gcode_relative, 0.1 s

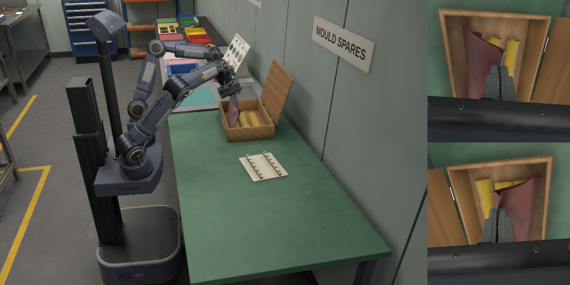R 584 78 191, 41 0 -91, -91 1 -41, 2. L 586 300 190, 41 0 -91, 91 -1 41, 2. Base. Camera 312 -1570 948, 8 86 -51, 99 -10 -2

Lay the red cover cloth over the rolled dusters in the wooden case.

T1 G91 G1 X11.9 Y0.3 Z-5.6 A0.1 B-0.9 C0.0 S0.5
T2 G91 G1 X12.1 Y-0.4 Z-6.4 A0.1 B-0.6 C0.0 S0.6
